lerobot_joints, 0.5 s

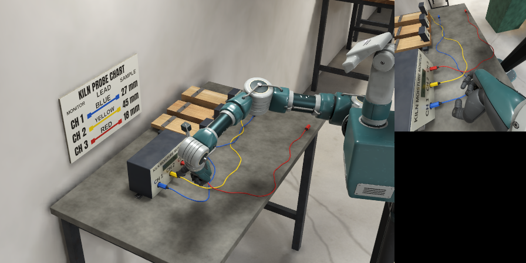R joints 98 -1 -105 65 -93 107 39, 604 19 952, 59 -21 -78, -71 -60 -37, 15, tips 17 26 107, 17 68 108, 6 43 74, -10 40 66, -22 40 59. Torso joints 644. Base. Camera 322 1282 1957, 16 -83 -54, -98 -19 -1
{"j1.pos": 98.3, "j2.pos": -0.9, "j3.pos": -105.1, "j4.pos": 65.2, "j5.pos": -92.8, "j6.pos": 107.4, "j7.pos": 38.9, "grip.pos": 15, "thumb_x.pos": 16.9, "thumb_y.pos": 25.9, "thumb_z.pos": 106.7, "index_x.pos": 17.2, "index_y.pos": 68.3, "index_z.pos": 108.0, "middle_x.pos": 6.4, "middle_y.pos": 43.1, "middle_z.pos": 74.0, "ring_x.pos": -9.6, "ring_y.pos": 40.4, "ring_z.pos": 65.7, "little_x.pos": -21.8, "little_y.pos": 39.5, "little_z.pos": 59.1, "t1.pos": 643.9, "forward.pos": 0.0, "left.pos": 0.0, "turn_left.pos": 0.0}

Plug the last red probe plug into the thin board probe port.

{"j1.pos": 98.4, "j2.pos": -0.8, "j3.pos": -105.1, "j4.pos": 65.4, "j5.pos": -92.8, "j6.pos": 107.4, "j7.pos": 39.0, "grip.pos": 15, "thumb_x.pos": 16.9, "thumb_y.pos": 26.3, "thumb_z.pos": 106.6, "index_x.pos": 17.3, "index_y.pos": 68.3, "index_z.pos": 108.0, "middle_x.pos": 6.5, "middle_y.pos": 43.1, "middle_z.pos": 74.1, "ring_x.pos": -9.7, "ring_y.pos": 40.4, "ring_z.pos": 65.8, "little_x.pos": -21.6, "little_y.pos": 39.5, "little_z.pos": 59.2, "t1.pos": 643.9, "forward.pos": -6.2, "left.pos": -44.0, "turn_left.pos": -9.2}
